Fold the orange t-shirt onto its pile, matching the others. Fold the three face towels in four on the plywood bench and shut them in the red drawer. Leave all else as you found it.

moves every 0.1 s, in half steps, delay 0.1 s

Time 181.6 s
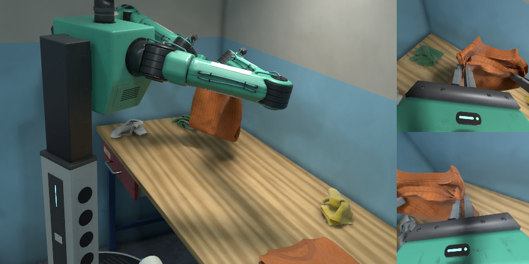C522 R554634732530560574589509456008e571604604 L520630757556561556575491435007e421577787

L496496501500502500500
hold
hold
L496498499
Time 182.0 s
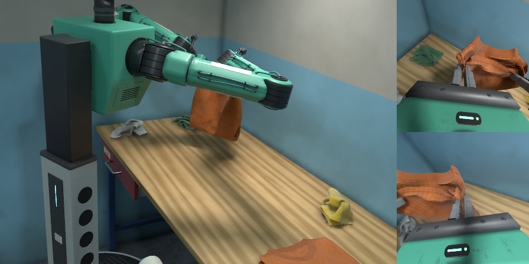C522 R554633733531561573589510455008e571604605 L520630758556561556575491434007e420577787

hold
hold
hold
hold
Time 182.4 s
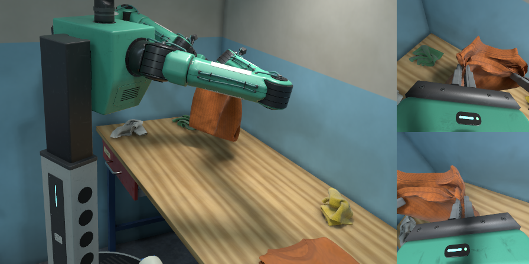C522 R554633733531561573589510455008e571604605 L519630758556561556575491434007e420577787

hold
hold
hold
hold
hold
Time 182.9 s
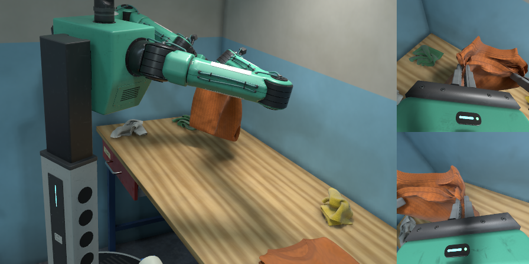C522 R554633733531561573589510455008e571604605 L519630758556561556575491434007e420577787

hold
B500500499
B500498494
B501495487
B502492479
B502489471
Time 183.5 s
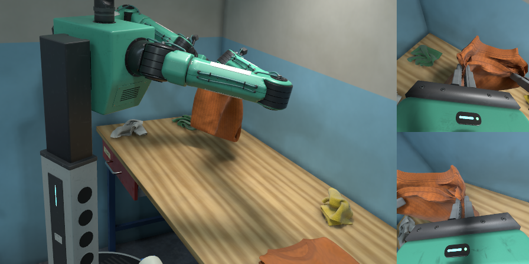C522 R556633730532561573588509453008e571604602 L522630756557561555574491433007e424577787

B502486464
B503483457
B503481450
B503478444
